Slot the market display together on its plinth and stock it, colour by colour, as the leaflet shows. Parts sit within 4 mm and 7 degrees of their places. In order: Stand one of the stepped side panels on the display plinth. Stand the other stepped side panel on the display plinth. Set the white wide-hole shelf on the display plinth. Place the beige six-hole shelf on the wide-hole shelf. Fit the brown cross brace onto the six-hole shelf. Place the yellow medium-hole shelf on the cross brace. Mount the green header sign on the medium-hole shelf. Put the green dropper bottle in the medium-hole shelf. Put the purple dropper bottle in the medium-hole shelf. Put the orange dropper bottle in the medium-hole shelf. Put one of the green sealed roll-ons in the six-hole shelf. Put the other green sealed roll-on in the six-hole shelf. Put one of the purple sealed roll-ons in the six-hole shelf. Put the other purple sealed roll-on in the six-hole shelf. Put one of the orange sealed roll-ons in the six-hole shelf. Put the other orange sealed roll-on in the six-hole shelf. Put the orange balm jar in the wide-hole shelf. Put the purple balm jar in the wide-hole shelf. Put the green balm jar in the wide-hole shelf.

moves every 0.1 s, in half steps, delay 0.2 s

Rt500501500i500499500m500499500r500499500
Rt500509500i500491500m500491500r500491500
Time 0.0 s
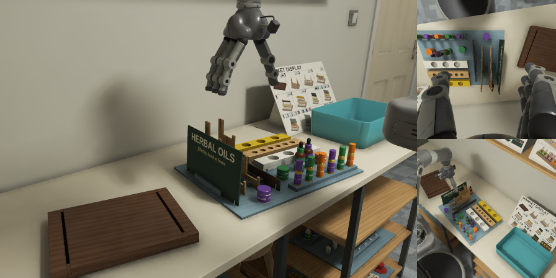C520 R523540468500600500414500449152t500408676i530590678m500590678r470590678e605423438

R500500502t500512500i500488500m500488500r500488500
R499502506500500502500t500511499i500489499m500489499r500489499
R499504508t500508499i500490499m500490499r500490499
R499504508500500502500t500507500i500489500m500489500r500489500
R497502508500500504500t500507500i500488500m500488500r500488500
R497504510t500507500i500488500m500488500r500488500
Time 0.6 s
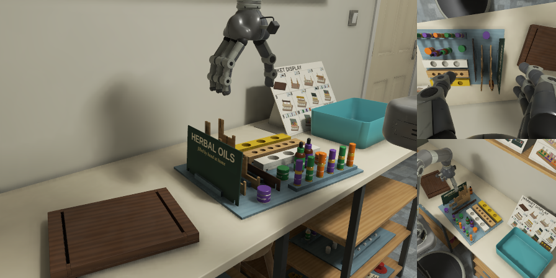C520 R523540469499600500414499449134t500420676i530577678m500577678r470577678e605424439

R498504514498500504500t500507500i500488500m500488500r500488500
R496506517498500504500t500508499i500488500m500488500r500488500
R496506517500500504500t500508499i500488500m500488500r500488500
R496508517501500506500t500509499i500488500m500488500r500488500
R496508519501500506500t500510500i500488500m500488500r500488500
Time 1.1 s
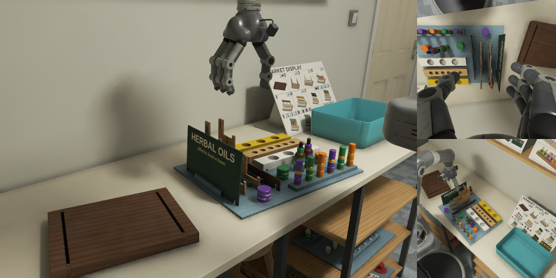C520 R522542472496600499414496450105t500430676i530558678m500558678r470558678e605424440

R496508523499500506500t500511500i500488500m500488500r500488500
R495508525499500506500t500511500i500488500m500488500r500488500
R493510525501498508500t500511500i500488500m500488500r500488500
R492510523501498508500t500512500i500488500m500488500r500488500
R495510525499500508500t500512500i500488500m500488500r500488500
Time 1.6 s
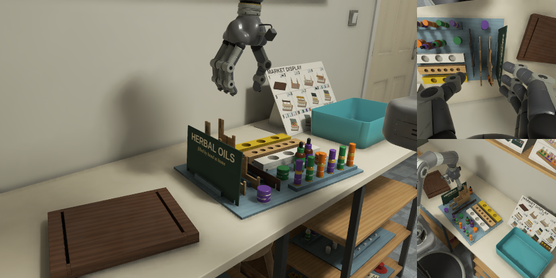C520 R521544478491600499414492449074t500444676i530541678m500541678r470541678e605425443

R495510525499500508500t500512500i500488500m500488500r500488500
R495512525501500508500t500512500i500488500m500488500r500488500
R494514523501500508500t500512500i500495500m500495500r500495500
R494516521499500508500t500512500i500495500m500495500r500495500
R494518521499500508500t500512500
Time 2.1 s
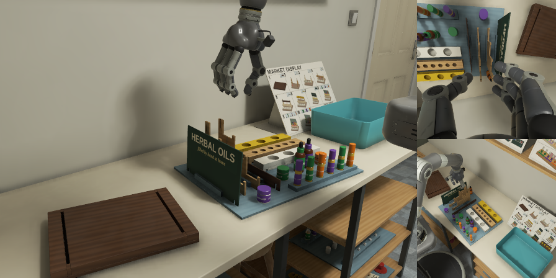C520 R519547485484599499415485449041t500459676i530523678m500523678r470523678e605427448

R496518521501500508500t500512500
R498520518501500510500t500503499i500497499m500497499r500497499
R498522516501500510500t500510496i500494498m500494498r500494498
R498522514499500508500t500502500i500499500m500499500r500499500
R497522510499500508500t500508498i500497499m500497499r500497499
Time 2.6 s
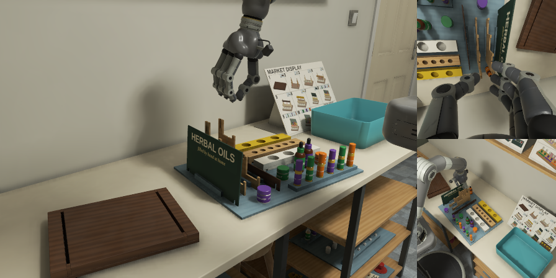C520 R517552490476597498417479449020t500475676i530518678m500518678r470518678e605429453

R499522508501500508500t500512496i500495498m500495498r500495498
R501520506501500506500t500498501i500502501m500502501r500502501
R498518504501498506500t500501500i500501500m500501500r500501500
R500518504501498506500t500495504i500505502m500505502r500505502
R500516502498500504500
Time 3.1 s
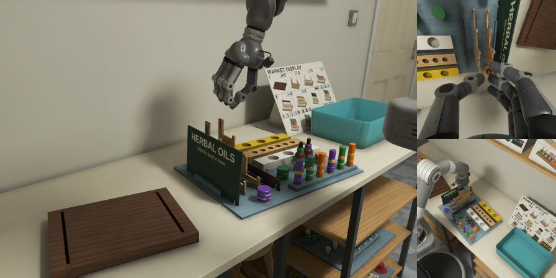C520 R516558493469595498419473449005t500484672i530513676m500513676r470513676e605431458

R500512500498500504500t500498502i500503501m500503501r500503501
R500512502500500504500
R500510502
R500508500500500502500
R500506500
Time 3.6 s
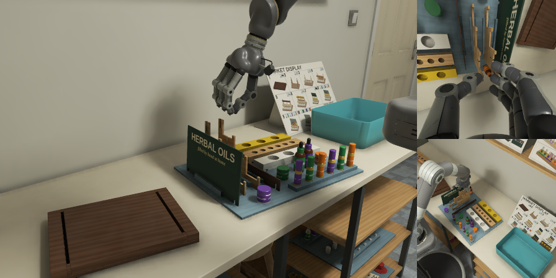C520 R516562494466594497420469448015t500479676i530518678m500518678r470518678e606433461

R502504500
R502502498
R500502498
R500502500
hold
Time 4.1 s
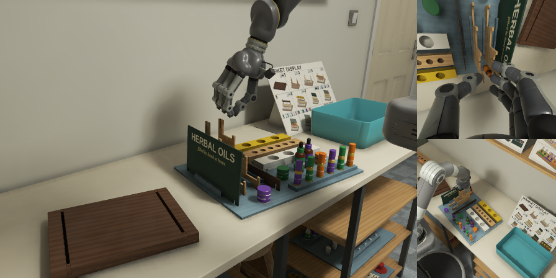C520 R516564494465594498420469448016t500479676i530518678m500518678r470518678e606434462

hold
R500500500
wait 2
R500512500498500502500
R498528502498498504500
R498546502
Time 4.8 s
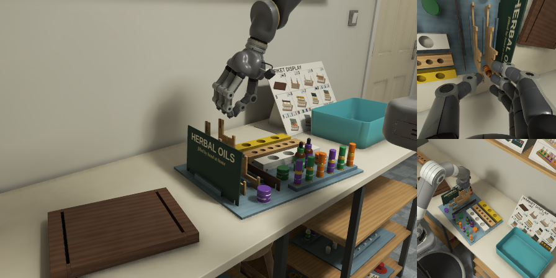C520 R516565494465594498420469448016t500479676i530518678m500518678r470518678e606434462

R500558500
R500562498
R500562500
R502552502
R502538500
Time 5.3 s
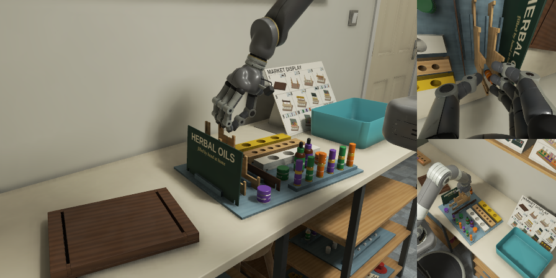C520 R516576494463593496422467448016t500479676i530518678m500518678r470518678e603440470

R500522500500500500500
R500512500
hold
hold
hold
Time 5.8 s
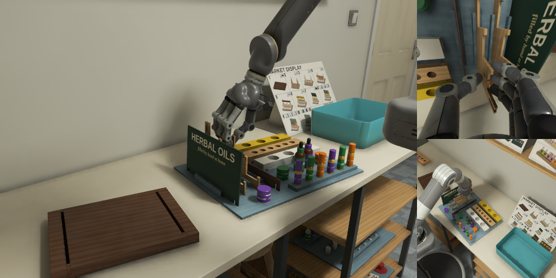C520 R516587494463593496421467448016t500479676i530518678m500518678r470518678e599446475

hold
Rt500505500i500496500m500496500r500496500
Ri500495500m500495500r500495500
Rt500505500i500495500m500495500r500495500
Rt500505500i500495500m500495500r500495500
Rt500505500i500495500m500495500r500495500
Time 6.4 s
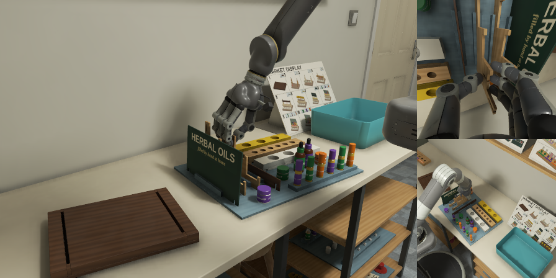C520 R516587494463593496421467448013t500481676i530517678m500517678r470517678e599446474

Rt500501500i500495500m500495500r500499500
Ri500495500m500499500
Rt500511495i500496498m500495497r500493497
Rt500522489i500491495m500490495r500488495
Rt500530484i500487493m500485493r500484493
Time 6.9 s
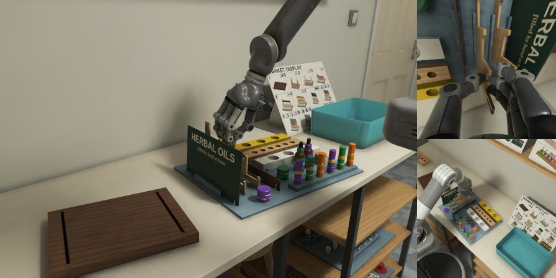C520 R516587494463593496421467448004t500484677i530510679m500511679r470513679e599446474

R500498500t500528485m500486494
R500486500
R500470500
R500456498t500526486
R500444498
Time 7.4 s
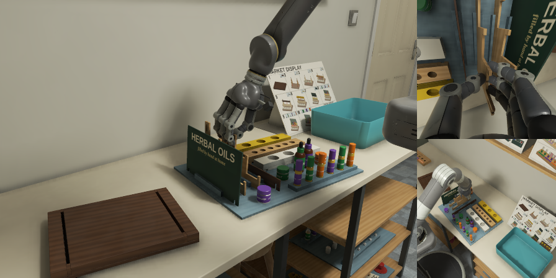C520 R516586494463593497421467448000t500487675i530509678m500511678r470512678e599445474

R498424498498502500500
R496408496498502498500
R491398495500502496500
R487398491500504496500
R480398486
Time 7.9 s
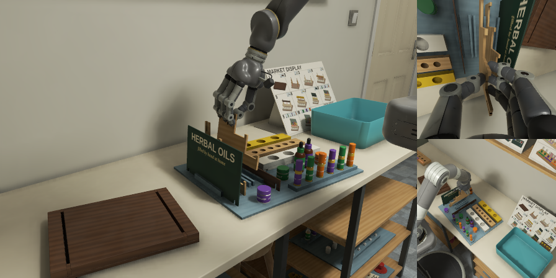C520 R515568494463593497421467449000t500487675i530510678m500510678r470511678e606436465

R474402481498502498500
R461412470498504496500
R445428458500504496500
R432460447500502496500
R425490442500502498500
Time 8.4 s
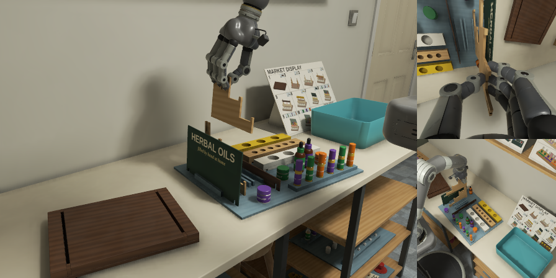C520 R509541489466594497418469452000t500487675i530510678m500510678r470511678e609427451

R421514442500504498500
R421526440
R421534438500502500500
R423534438500502500500
R423534440500502498500
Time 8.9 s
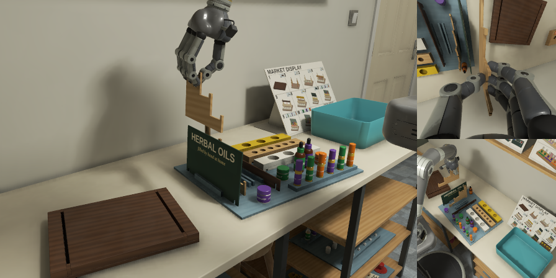C520 R489539473469595498416471454000t500487675i530510678m500510678r470511678e596431448

R421534440e429538480
R421534440500502500500
R423532438500504500500
R423532438
R423534440500502500500
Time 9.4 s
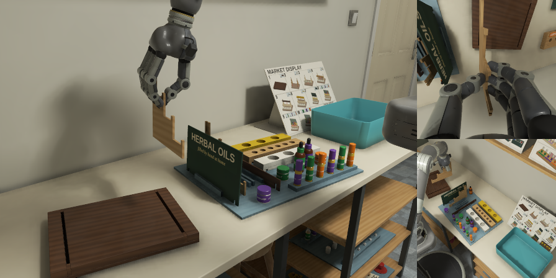C520 R467548456471596498415473455000t500487675i530510678m500510678r470511678e576441444

R423534440500502500500
R421534440500502500500
R421532440500502500500
R423534442
R428532446500502502500
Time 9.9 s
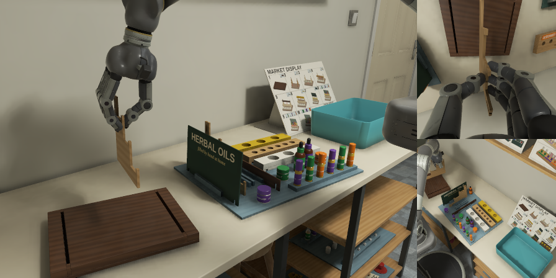C520 R445558439472596499413475458000t500487675i530510678m500510678r470511678e557458436

R434532449500502500500
R447526459500502500500
R465522474
R476514483
R478514486
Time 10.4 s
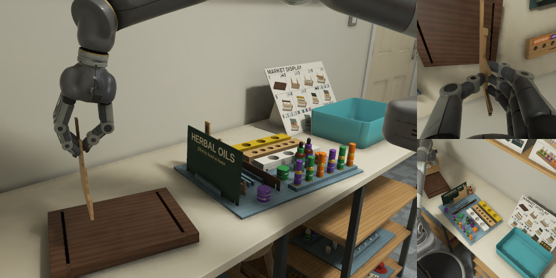C520 R428566425474597499412476459000t500487675i530510678m500510678r470511678e542483424

R476516484500502500500
R478516482
R484512484500500502500
hold
hold
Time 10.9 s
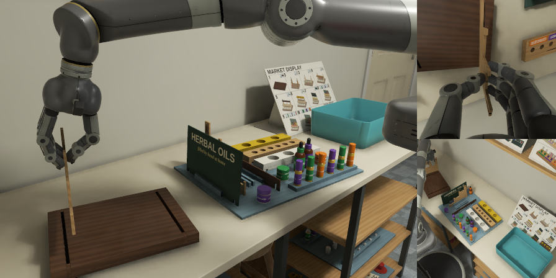C520 R420571419474597499411476460000t500487675i530510678m500510678r470511678e537503418

R500500502e500510498
hold
hold
hold
hold
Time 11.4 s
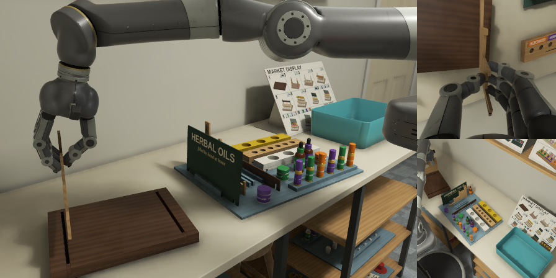C520 R420572419473596500412475460000t500487675i530510678m500510678r470511678e537508416

hold
B492500500
R502498500 B480500500
B473500500
Ri500486493r500487495 B477500501
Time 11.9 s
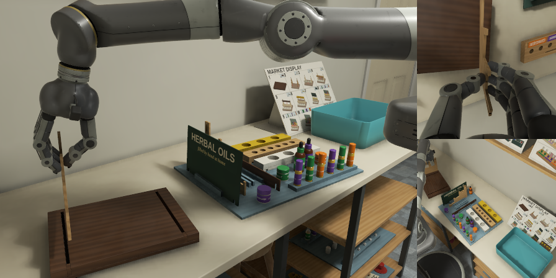C520 R420573417473596499412475460000t500487675i530510678m500510678r470511678e537507415

hold
hold
hold
hold
hold
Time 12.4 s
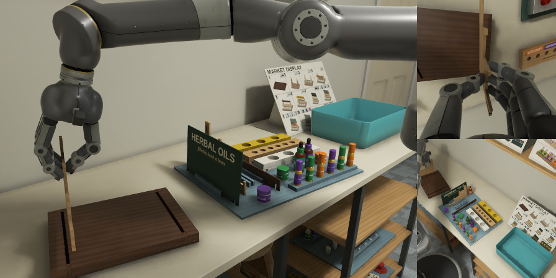C520 R424572410473596500412475460000t500487675i530509677m500510677r470511678e542507407

hold
hold
hold
hold
R500500502
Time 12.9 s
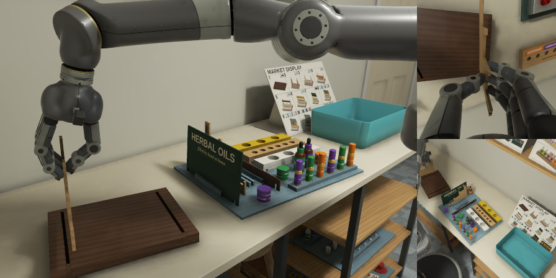C520 R424572410473596500412475460000t500487675i530509677m500510677r470511678e542507408

R500500504
R503498506 B500500501
R502498502 B500500502
R500498502 B500500503
R500500504500502500500 B500500503
R501500508 B500500504
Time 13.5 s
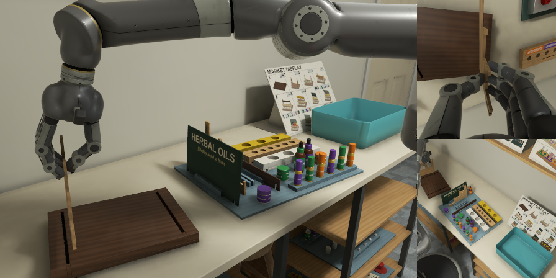C520 R425572410473596500412475460000t500487675i530509677m500510677r470511678e542505408

R503498508 B500500505
R503498508 B500500505
R501498512500502500500 B500500505
R502500516 B500500506
R502500518500502500500 B500500506
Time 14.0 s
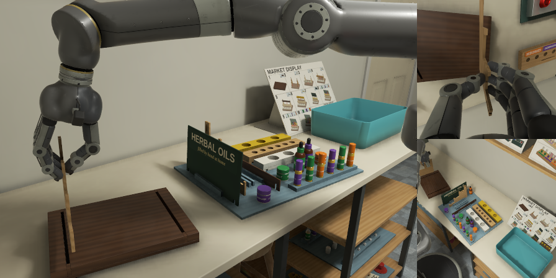C520 R424572409473596500412475459000t500487675i530509677m500510677r470511678e542504407

R502498516500502500500 B500500507
R502498520500502500500 B500500507
R502500522500504500500 B500500508
R505498524 B500500508
R505496524500502500500 B500500509
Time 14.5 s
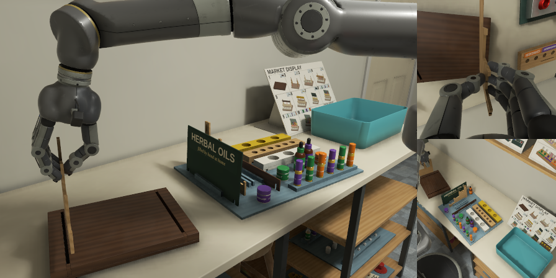C520 R424572408473596499412475459000t500487675i530509677m500510677r470511678e541504407

R503498524500504500500 B500500510
R501500526500504500500 B500500510
R503500530500504500500 B500500511
R504498534500504500500 B500500511
R503498532500504500500 B500500512
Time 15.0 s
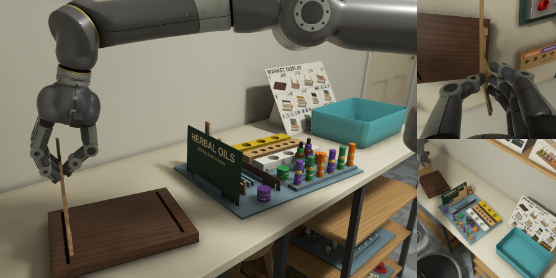C520 R424572407473596499412476459000t500487675i530509677m500510677r470511678e541501407

R504500534500504500500 B500500512
R504498536500504500500 B500500512
R504498540500506500500 B500500513
R504500540500506500500 B500500514
R504498538500504500500 B500500514
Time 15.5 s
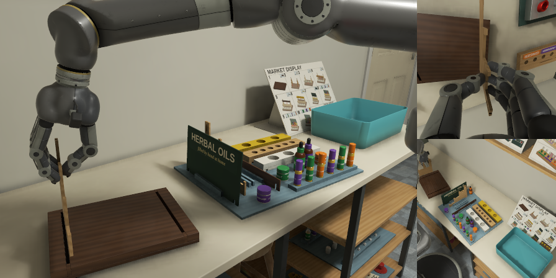C520 R424572406473596499412476458000t500487675i530509677m500510677r470511678e541498407

R504498540500504500500 B500500514
R505500546500506500500 B500500515
R505500546500506500500 B500500516
R505498544500506500500 B500500516
R503498546500506500500 B500500516
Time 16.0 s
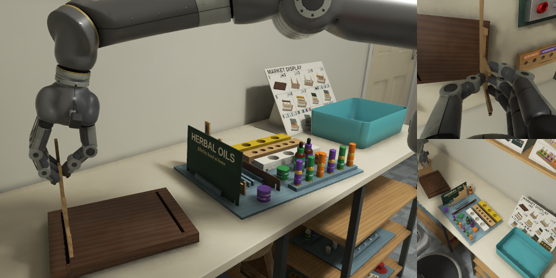C520 R424572405473596499413476458000t500487675i530509677m500510677r470511678e541496407

R503498550500506500500 B500500517
R506500554500508500500 B500500517
R506498552500508500500 B500500518
R506498552500506500500 B500500518
R504500554500506500500 B500500518
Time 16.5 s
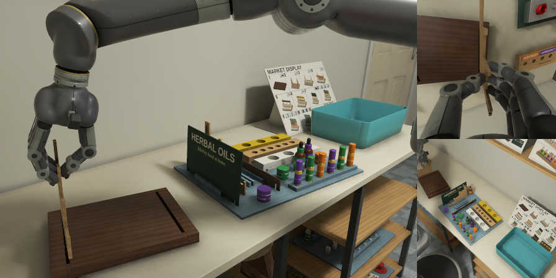C520 R424572404473596499413475458000t500487675i530509677m500510677r470511678e541493406

R504500558500508500500 B500500519
R506498558500508500500 B500500520
R506498556500508500500 B500500520
R505498560500508500500 B500500520
R505500564500508500500 B500500520
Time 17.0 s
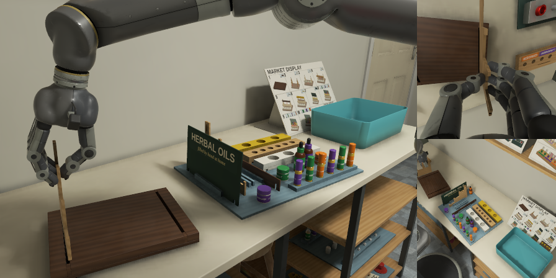C520 R424572404473596499413475458000t500487675i530509677m500510677r470511678e540491406

R505498564500508500500 B500500520
R507498562500508500500 B500500521
R507500562500508500500 B500500521
R505500562500508500500 B500500521
R505498566500508500500 B500500522
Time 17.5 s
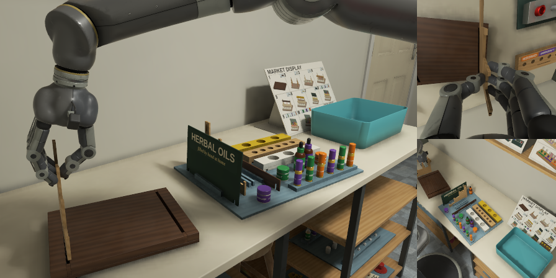C520 R424572403473596499413475457000t500487675i530509677m500510677r470511678e540489405

R505498568500508500500 B500500523
R505498566500508500500 B500500522
R505500568500508500500 B500500522
R506500570500510500500 B500500523
R506498570500510500500 B500500523
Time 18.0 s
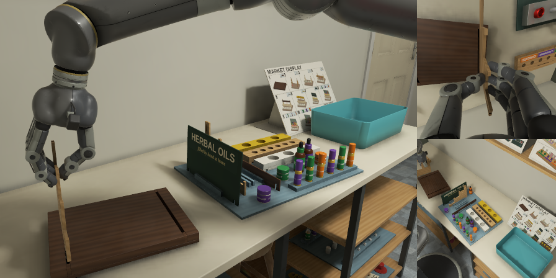C520 R424572402473596499413475457000t500487675i530509677m500510677r470511678e540488405

R506498570500508500500 B500500523
R506500572500508500500i500487495m500486494 B500500524
R508500572500510500500 B500500524
R506498572500510500500 B500500524
R504498576502510500500 B500500524
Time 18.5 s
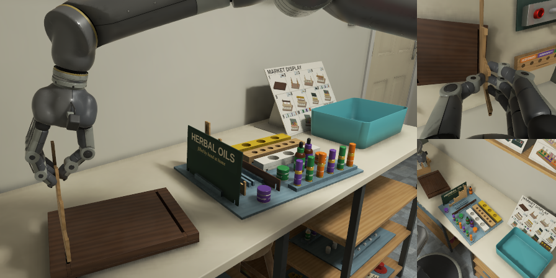C520 R424572402473596498413475457000t500487675i530509677m500510677r470511678e540487404

R506500576500510500500 B500500524
R506500574500510500500 B500500524
R506498574500510500500 B500500525
R506500574500510500500 B500500525
R506500576500510500500 B500500525
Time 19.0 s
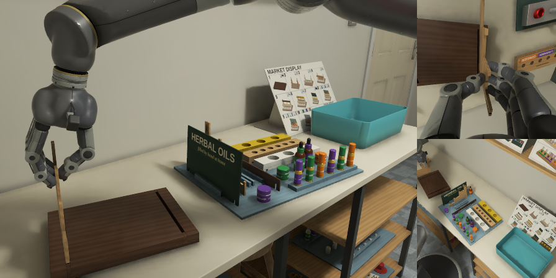C520 R424572402473596499413475457000t500487675i530510678m500510677r470511678e539485403

R506498578500510500500 B500500525
R506498578500510500500 B500500525
R506498578500510500500 B500500525
R506500578500510500500 B500500525
R506500578500510500500 B500500525
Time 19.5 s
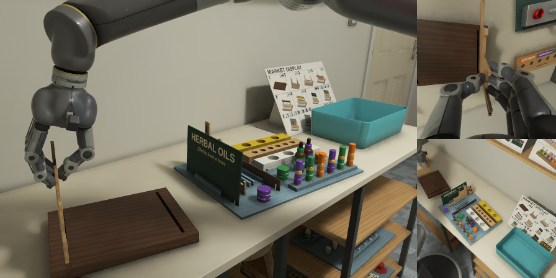C520 R424572401473596499413475457000t500487675i530510678m500510677r470511678e539484402

R506500578500510500500 B500500525
R506498578500510500500 B500500525
R506498578500510500500 B500500525
R504498578502510500500 B500500525
R504500576502510500500 B500500525
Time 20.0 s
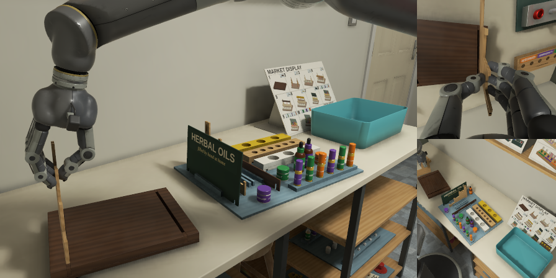C520 R424572401473596498413475457000t500487675i530510678m500510677r470511678e539483401

R506500576500510500500 B500500525
R506500578500510500500 B500500525
R506498578500510500500 B500500525
R506498578500510498500 B500500525
R506498578500510500500 B500500525
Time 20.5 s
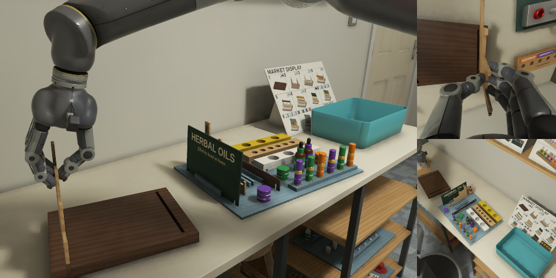C520 R424572401473596499413475457000t500487675i530510678m500510677r470511678e539483400

R506500578500510500500i500486494 B500500525
R506500576500510500500 B500500525
R504500576500510500500 B500500524
R506500576500510500500 B500500524
R506498578500510500500 B500500524
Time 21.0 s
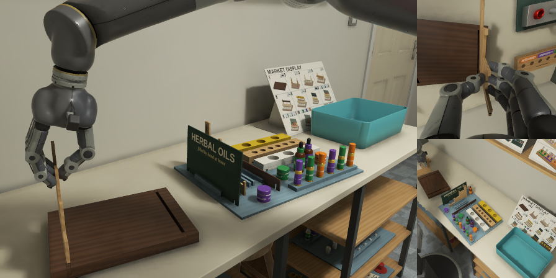C520 R424572401473596499413475457000t500487675i530510678m500510677r470511678e539484399

R506498574500510500500 B500500524
R506500574500510500500 B500500524
R506500574500510500500 B500500524
R506498574500510500500 B500500524
R506498574500510500500 B500500523
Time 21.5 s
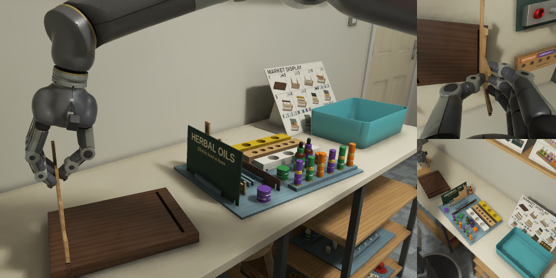C520 R424572402473596499413475457000t500487675i530510678m500510677r470511678e539484398

R506500572500510500500 B500500523
R506500574500508500500 B500500523
R506500572500508500500 B500500523
R506500572500510500500 B500500522
R506500570500510500500 B500500522
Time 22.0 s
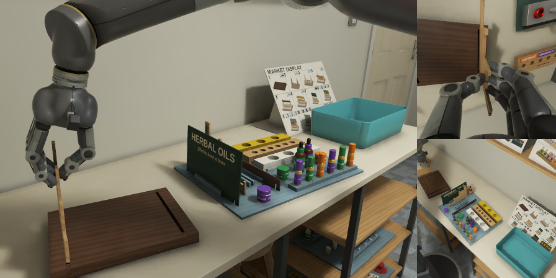C520 R424572402473596498413475457000t500487675i530510678m500510677r470511678e539484397

R505498568500508500500 B500500522
R505498568502508500500 B500500521
R505500566500510500500 B500500521
R505500566500510500500 B500500521
R505500566500508500500 B500500521
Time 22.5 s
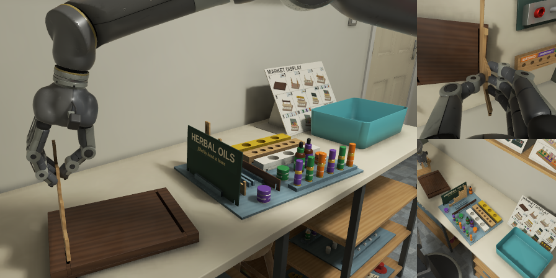C520 R424572403473596499413475457000t500487675i530510678m500510677r470511678e539485396

R505498564500508500500 B500500520
R505498564500508500500 B500500520
R505498564500508500500 B500500519
R505500562500508500500 B500500519
R505500560500508500500 B500500519
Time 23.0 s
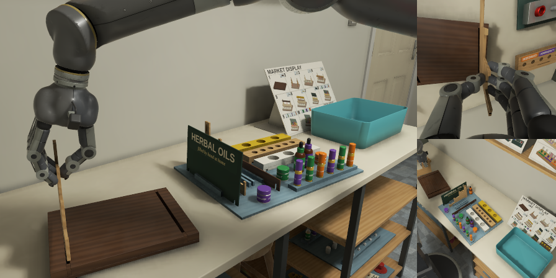C520 R424572403473596499413475457000t500487675i530510678m500510677r470511678e539486395

R504500558500508500500 B500500518
R504498558500508500500 B500500518
R506498558500508500500 B500500518
R506500554500506500500 B500500517
R504500554502506500500 B500500516
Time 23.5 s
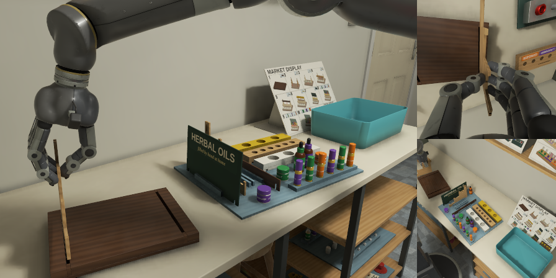C520 R424572404473596499413475458000t500487675i530510678m500510677r470511678e539488395

R504500554500508500500 B500500516
R506500552500508500500 B500500516
R505498550500506500500 B500500516
R503498546500506500500 B500500515
R503500548500506500500 B500500514
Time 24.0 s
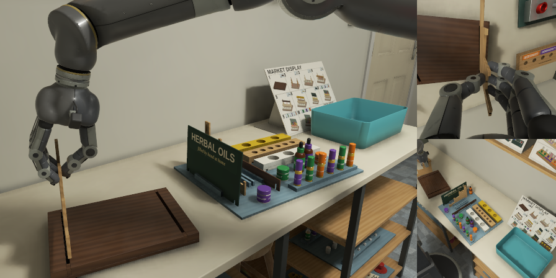C520 R424572405473596499413475458000t500487675i530510678m500510677r470511678e540489395

R505500548500506500500 B500500514
R505498546500506500500i500485493 B500500514
R503498542500506500500 B500500513
R502500540500506500500 B500500512
R505500542 B500500512
